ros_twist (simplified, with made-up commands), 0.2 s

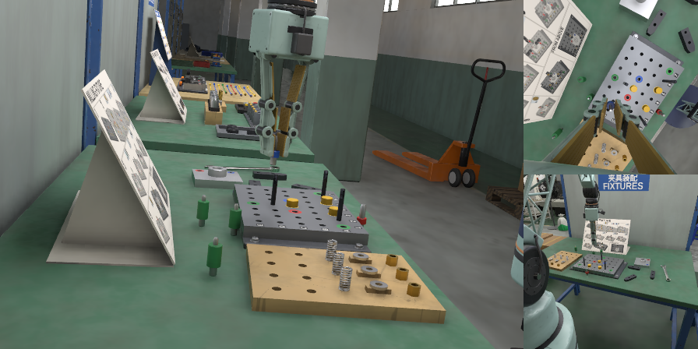R 787 173 159, 1 1 -100, -92 -38 -2, 19. Camera 944 1317 351, -12 -97 -22, -99 10 10

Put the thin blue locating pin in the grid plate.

twist: {linear: {x: -0.117, y: -0.207, z: -0.027}, angular: {x: 0.00, y: -0.01, z: 0.28}}
gripper: {position: 0.016}
